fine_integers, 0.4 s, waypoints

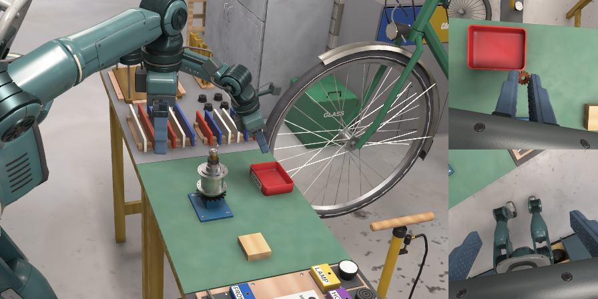R 402 -109 416, 0 0 -100, 0 -100 0, 110. L 654 275 158, 42 5 -91, 11 -99 0, 14. Base. Camera 430 -971 904, 8 85 -52, 100 -6 7
40213,-10906,41583,-31405,47,-1,11000,65424,27521,15834,-30395,-1635,-6751,1372,0,0,0

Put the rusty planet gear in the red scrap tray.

40193,-10888,41560,-31408,46,5,11000,68917,32852,10316,-30383,-1793,-6662,726,-21,-4,1
